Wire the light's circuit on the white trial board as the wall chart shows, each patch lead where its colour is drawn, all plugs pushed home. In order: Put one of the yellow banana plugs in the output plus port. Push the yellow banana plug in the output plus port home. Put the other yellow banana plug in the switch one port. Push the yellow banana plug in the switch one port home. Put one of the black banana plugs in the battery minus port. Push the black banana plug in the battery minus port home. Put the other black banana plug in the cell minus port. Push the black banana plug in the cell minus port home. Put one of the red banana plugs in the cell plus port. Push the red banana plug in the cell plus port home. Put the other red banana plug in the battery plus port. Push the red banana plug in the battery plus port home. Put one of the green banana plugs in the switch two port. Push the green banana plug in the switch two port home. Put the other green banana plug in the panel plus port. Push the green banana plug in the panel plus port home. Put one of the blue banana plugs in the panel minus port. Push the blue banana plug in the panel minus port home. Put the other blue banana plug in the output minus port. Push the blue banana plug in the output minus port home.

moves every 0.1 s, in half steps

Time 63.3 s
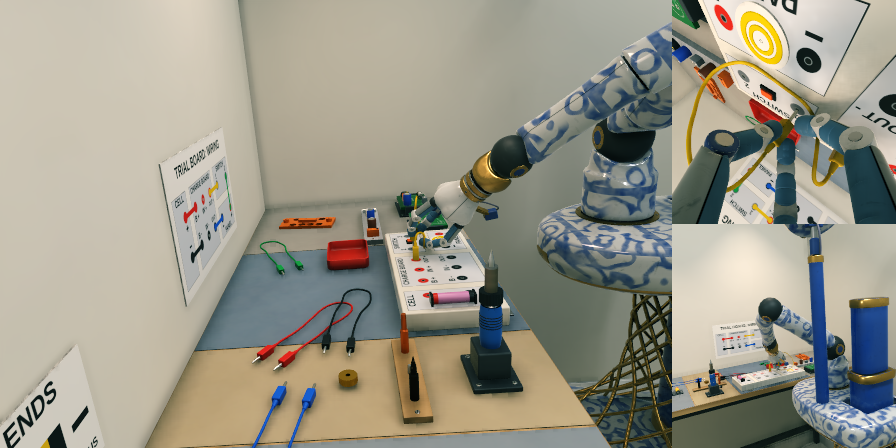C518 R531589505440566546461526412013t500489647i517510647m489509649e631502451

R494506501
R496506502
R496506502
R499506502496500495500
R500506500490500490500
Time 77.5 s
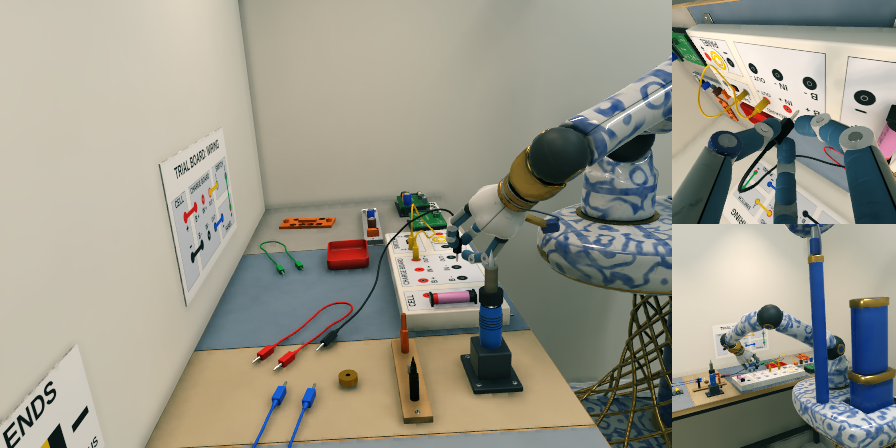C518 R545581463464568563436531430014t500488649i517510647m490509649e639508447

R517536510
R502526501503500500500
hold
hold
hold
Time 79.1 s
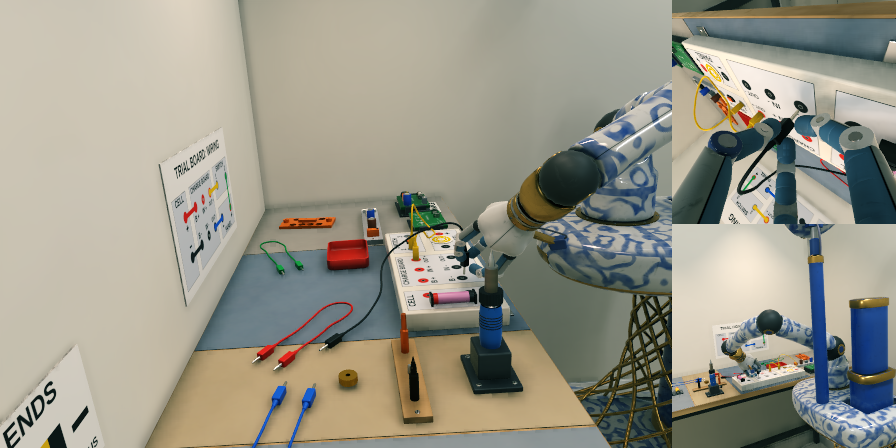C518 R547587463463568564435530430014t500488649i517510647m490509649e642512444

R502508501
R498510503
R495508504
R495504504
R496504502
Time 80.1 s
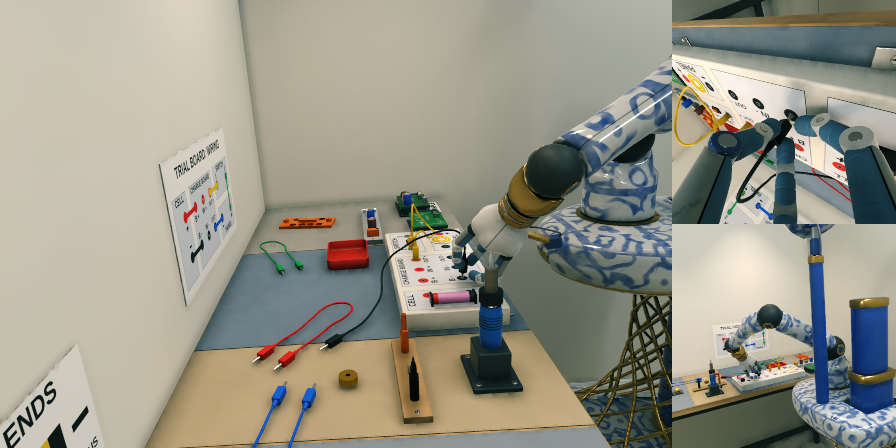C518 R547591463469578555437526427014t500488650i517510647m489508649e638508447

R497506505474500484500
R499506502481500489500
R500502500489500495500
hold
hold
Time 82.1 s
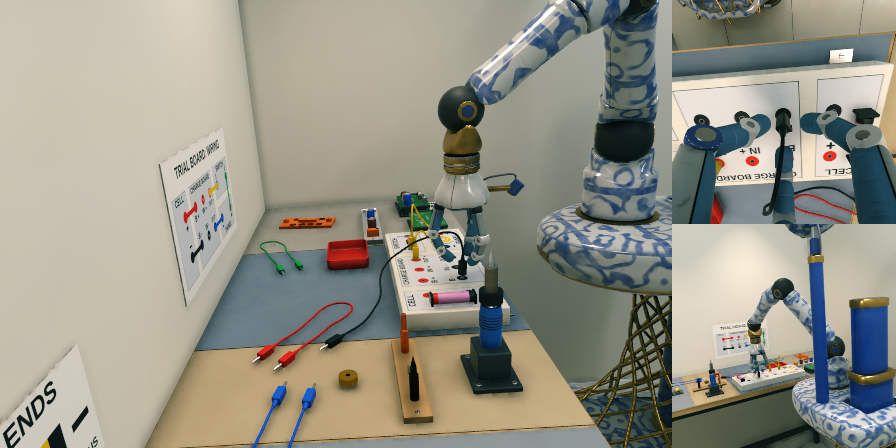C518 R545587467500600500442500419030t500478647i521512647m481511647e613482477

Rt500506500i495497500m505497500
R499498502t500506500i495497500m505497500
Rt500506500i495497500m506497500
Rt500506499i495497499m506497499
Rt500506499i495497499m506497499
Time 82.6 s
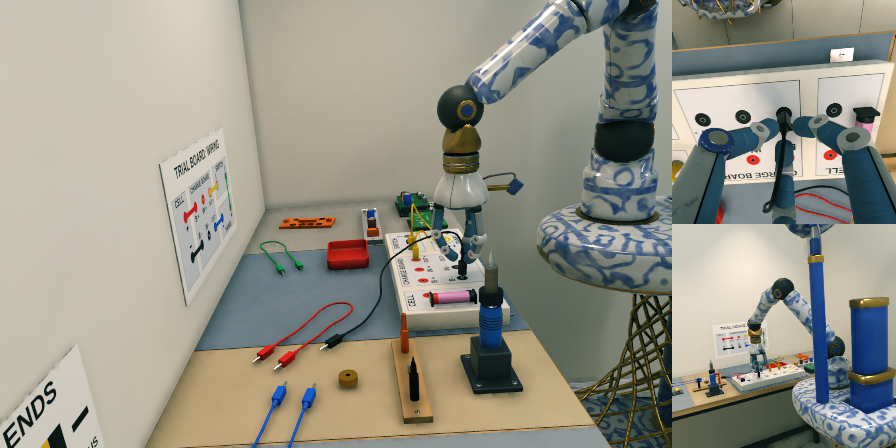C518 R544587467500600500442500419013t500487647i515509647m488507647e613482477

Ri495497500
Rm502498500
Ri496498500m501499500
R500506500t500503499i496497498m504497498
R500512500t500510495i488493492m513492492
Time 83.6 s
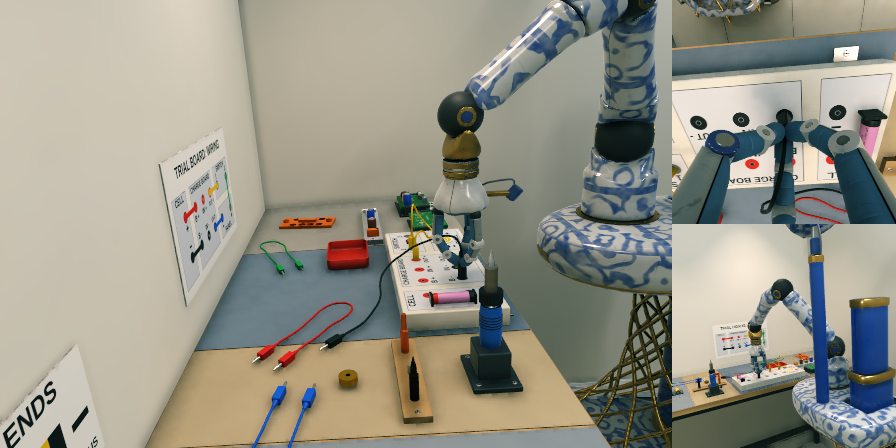C518 R544589467500600500442499419001t500493645i508505645m493504646e612483477

R503516500i488493492m514492491
R503508500
R503500500
R503498500
hold
Rt500508496i489493493m513492492
Rm513493492
Ri490494494m512493493
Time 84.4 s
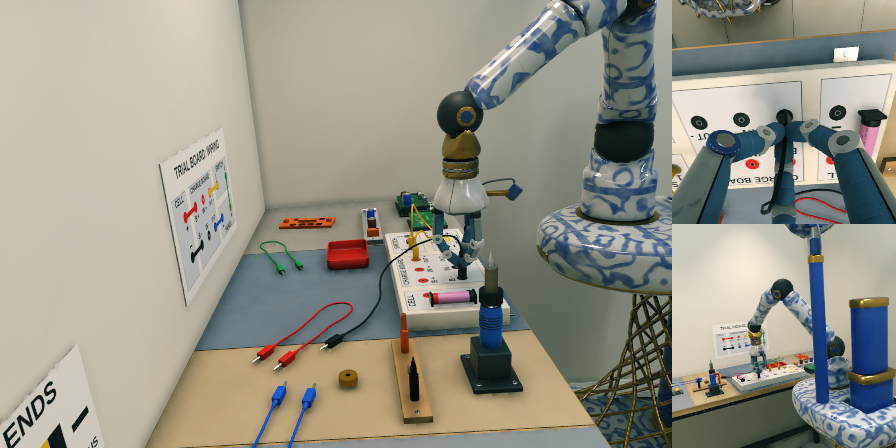C518 R544589467500600500442500419001t500493645i508505645m493504646e612483477

Rt500502498i495497496m507496496
Rt500492500i505502499m496502499
Rt500485501i511506501m488507501
Rt500484502i513507502m487508501
Rt500490501i509506502
Ri504503501
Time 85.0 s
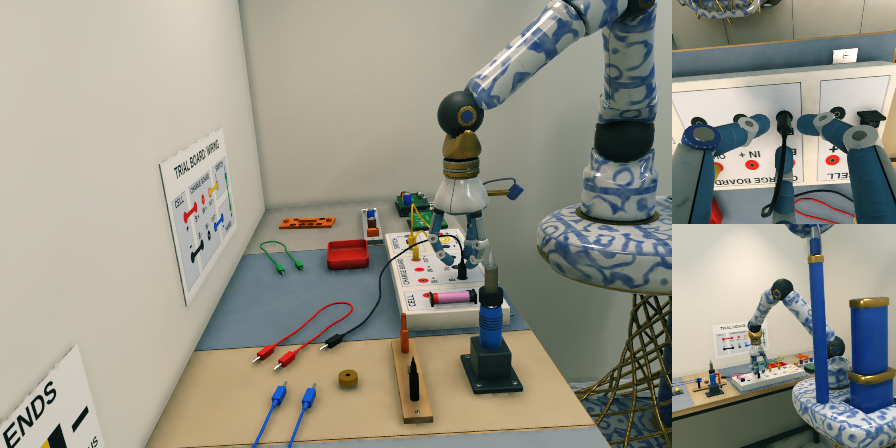C518 R545589467500600500442500419030t500476647i520512647m480512647e612483477

Ri501501500m499501500
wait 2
R500494500
R498472499
R495446497
R481424489498506503500e516488512
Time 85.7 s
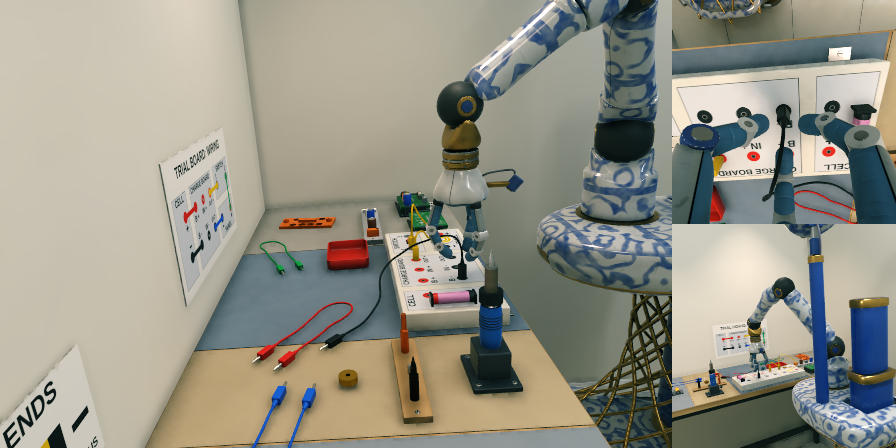C518 R544583467500600500442500419031t500476646i520512646m480512647e614481479

R460414477494514505500
R441430463487528511500t500501500
R425456454481542516500
R418480449475550519500
R418494449469554520500
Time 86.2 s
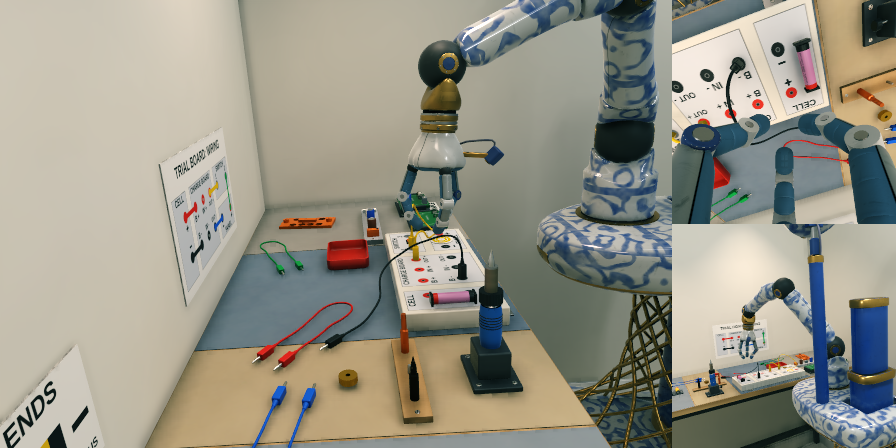C518 R528568457488599489423484439031t500477646i520512646m480512647e612482478

R421504452465556519500e479522481
R423510453463556518500
R423516453461554514500
R424520456458552512500
R424528456456550510500
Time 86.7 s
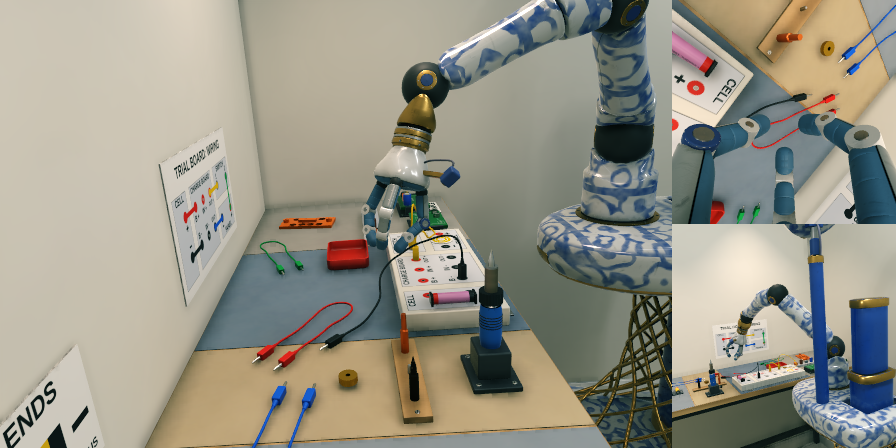C518 R507571444466589469408461491031t500477646i520512646m480512647e605488474

R426538455454548509500
R431558459452546505500
R439572464455540505500e444540500
R457584477466528503500e448544497
R475586487479518502500
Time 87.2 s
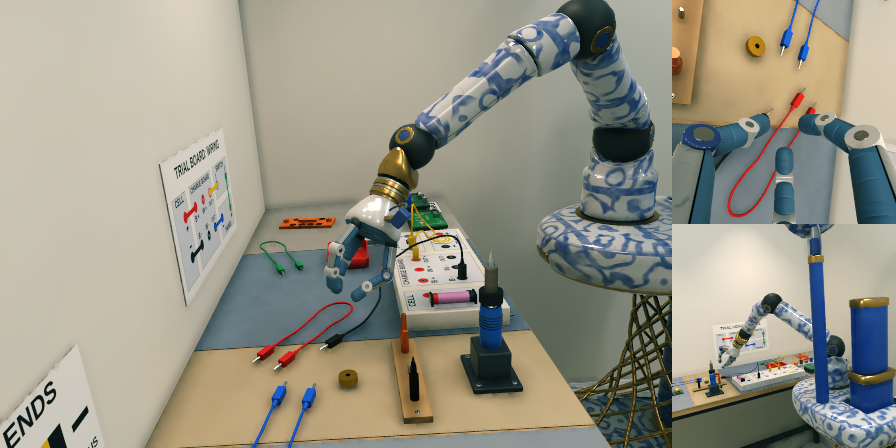C518 R491586433449573455415463538031t500477646i520512646m480512647e592498472

R488574496
R497554500
R502530501499500502500
hold
hold
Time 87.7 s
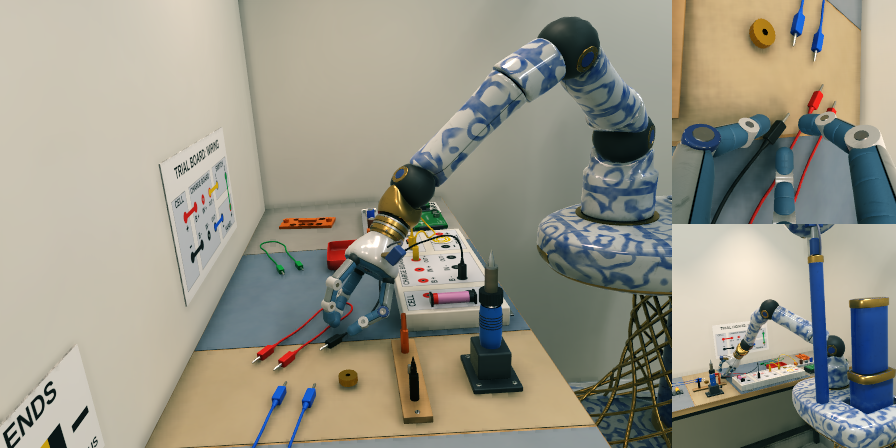C518 R489598433446570454417464542031t500477646i520512646m480512647e587504472

hold
R497500500m501499500
R494504501t500507497i491495496m509494496
R493506500t500502500i498499500m502499500
R493506500502498501500t500504499i494496498m506496498
R493506500t500511495i486491492m514492492
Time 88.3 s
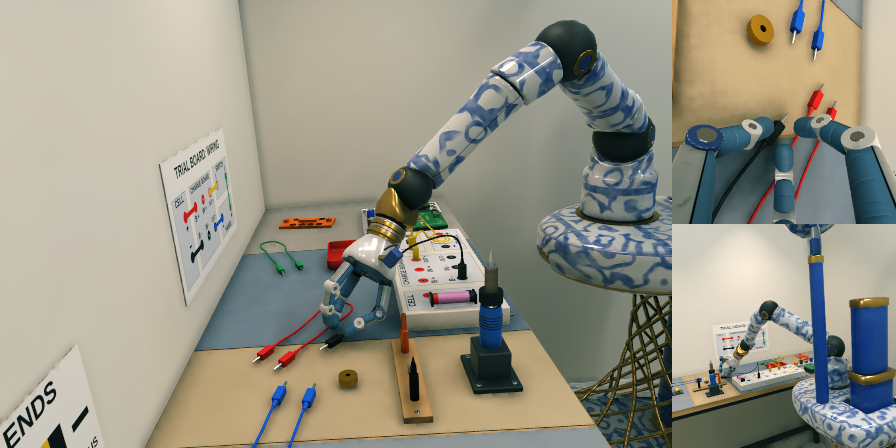C518 R488599433446571454417464542022t500480645i516510645m484509645e586506472

R492506501502498501500t500500501i499499500m501499500
R494508501t500506498i493496497m507496497
R497508500t500493504i509506506m490505506
R500510500i507504504
R500510500m492505504
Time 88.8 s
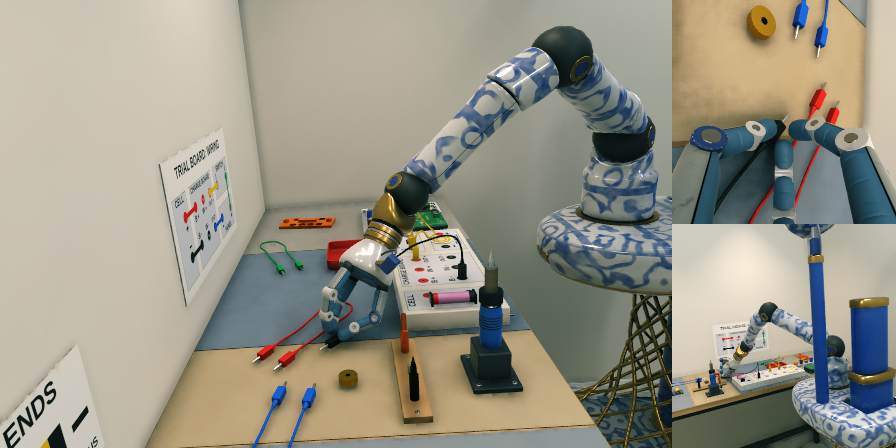C518 R487601433446571454416463541017t500482646i514508645m486508646e585508471

R500510500
R500510500m499501500
R502512501
R500512503
R499498502
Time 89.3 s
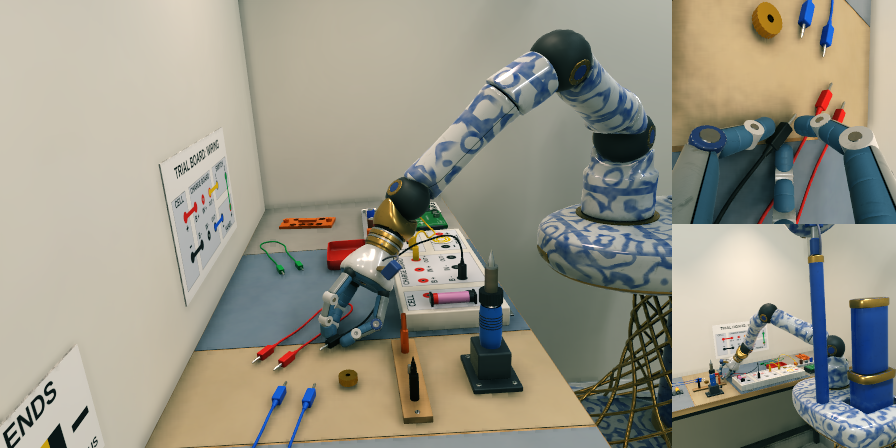C518 R487603433446570453416463541022t500482646i517510647m483510647e584509471

Rt500497501
Rt500497501
Rt500499500
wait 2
Rt500506500m508495500
Rt500513501
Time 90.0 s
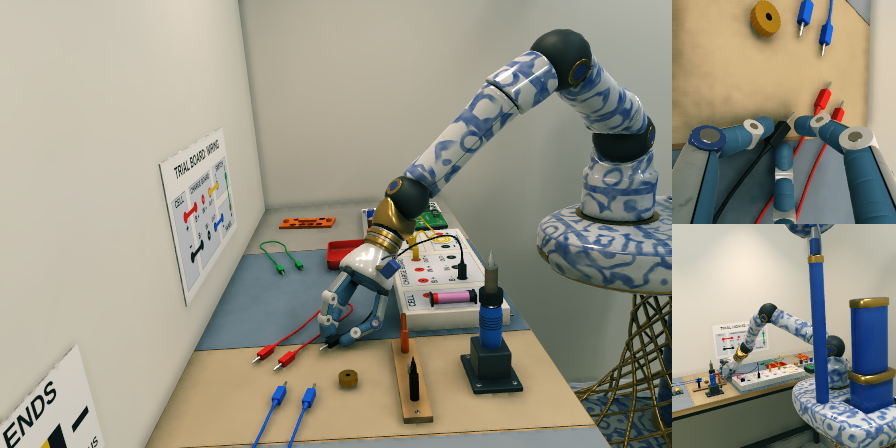C518 R487603433446571454416463541019t500483647i517510647m486508647e584508471

Rt500512501
Rm505497499
Rm509493497
Rm511489495
hold
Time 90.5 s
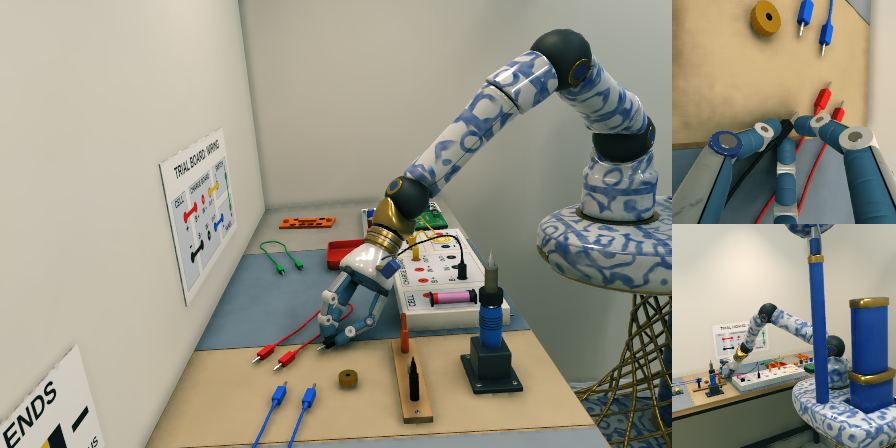C518 R487603433446571454416463541014t500488649i517510647m490509649e584508471

Rm509490495
Rt500506497m507491496
Rt500507497m506491496
hold
hold
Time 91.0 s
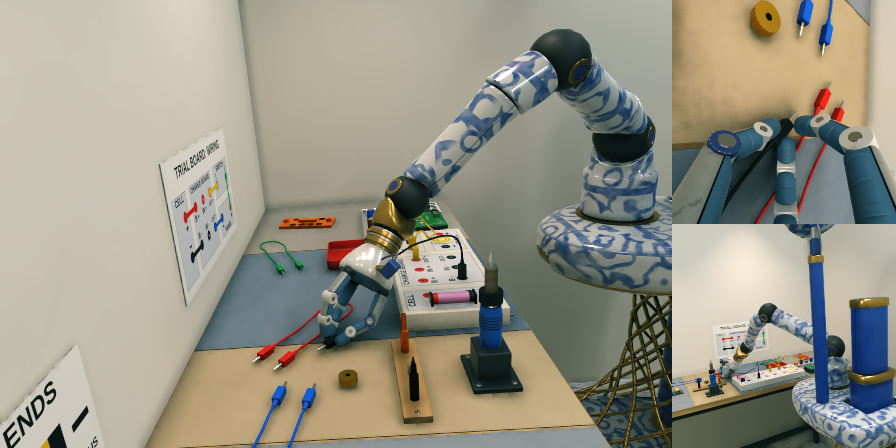C518 R487603433446571454416463541014t500487649i517510647m490508649e584508471

R503472502498500499500
R507442505496504492500
R517420510486512475500
R528416515475520455500e520454527
R537420521470528442500e517464522
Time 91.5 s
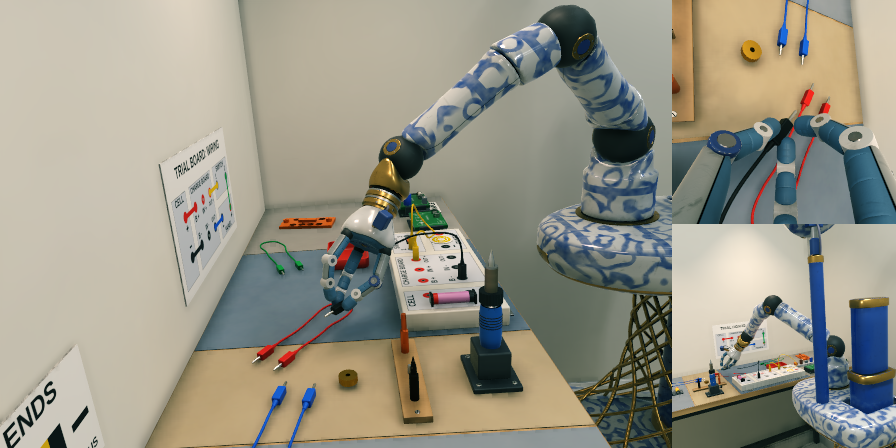C518 R492586435457575449416487553014t500487649i517510647m490508649e588500476

R543430523471532438500e512472521
R545442522475532435500e505480521
R549450525477532432500e499486519
R551460524482534431500
R556470525486534429500
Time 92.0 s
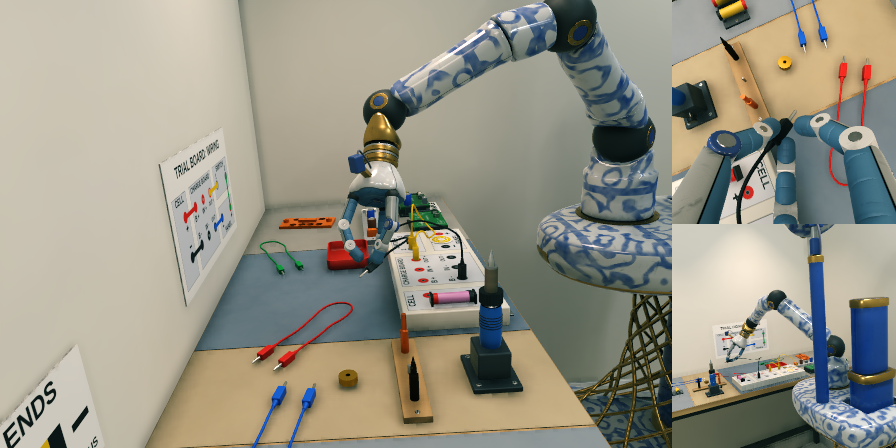C518 R505573441486580442445542572014t500487649i517510647m490508649e590494481

R558478526491534430500
R559484527494534429500
R562488527499534428500
R563494525502532428500
R565500526506532429500e487512501
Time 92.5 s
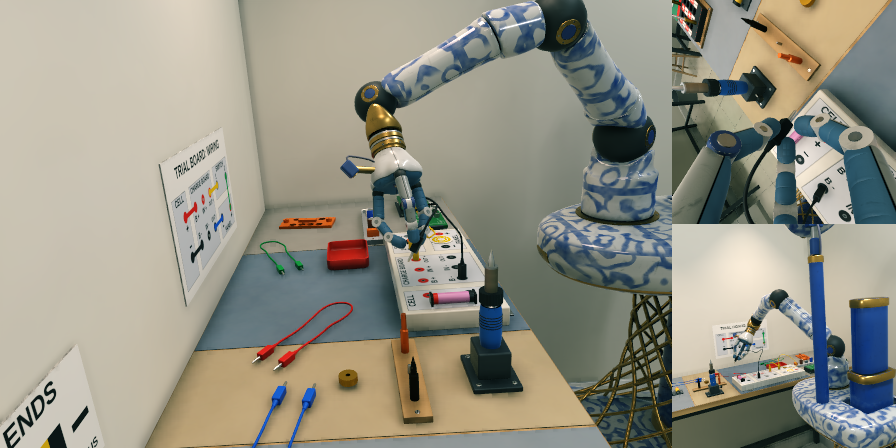C518 R522570447517578439503561579014t500487649i517510647m490508649e588493485

R568504526511532429500
R572512526515530430500
R574524528517526434500
R564546523517520446500
R548564515513514460500
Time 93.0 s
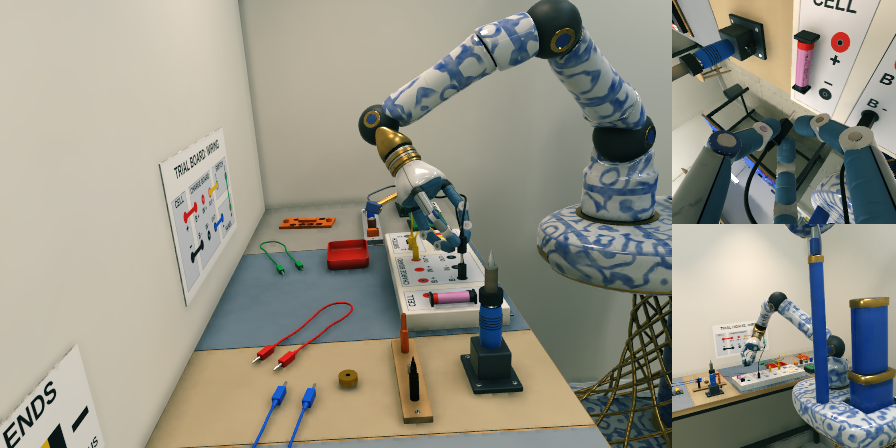C518 R540577454543569442550535579014t500487649i517510647m490508649e585496484

R526564508509508477500
R510552503e483530486
R502530501e491520489
hold
hold
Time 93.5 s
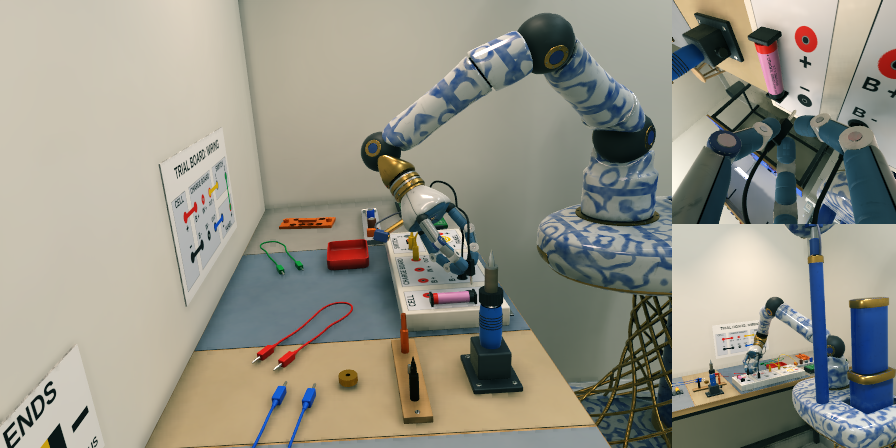C518 R542586455547567443554530579014t500487649i517510647m490508649e582502481

hold
hold
R500502500502500501500
R497504500504500501500
R496506499504500501500
R494506501504500501500
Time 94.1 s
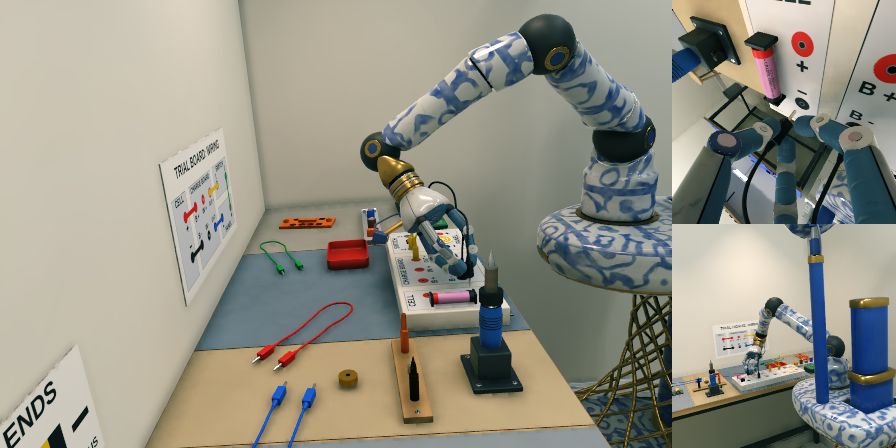C518 R541587455546569444554528579014t500487649i517510647m490508649e582502481

R496506502506500502500
R497506500506500502500
R500508500
R503508500
R503508500
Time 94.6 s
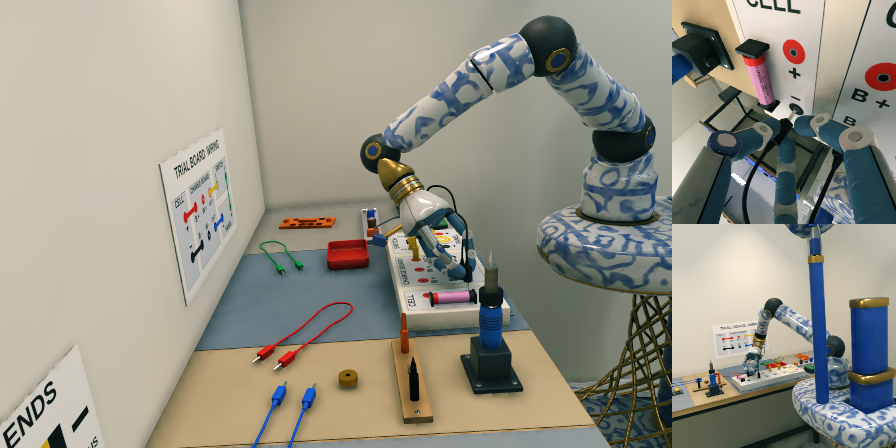C518 R541589455546571447554526580014t500487649i517510647m490508649e582503480

R504506498
R504506498
R504506498
R503506500505500503500
R500504500510500510500
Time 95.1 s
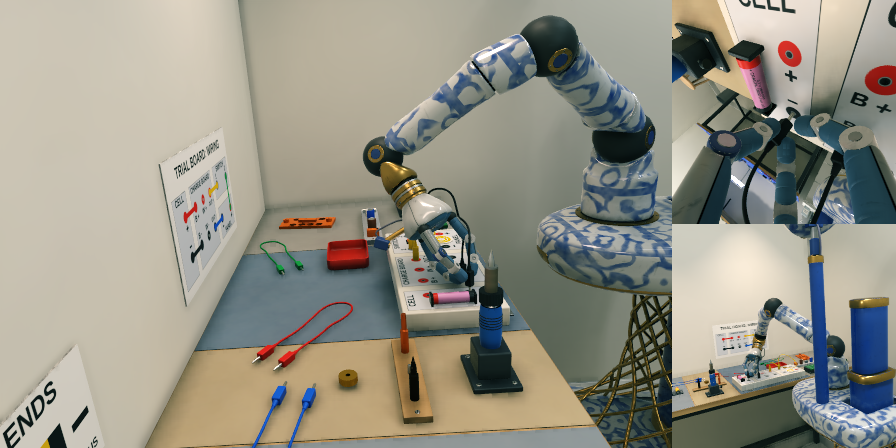C518 R542591455545573448553525581014t500487649i517510647m490508649e582503479

R501504498517500517500
R501506498522500521500
R502506497522500521500
R502504497521500519500
R501502498514500512500
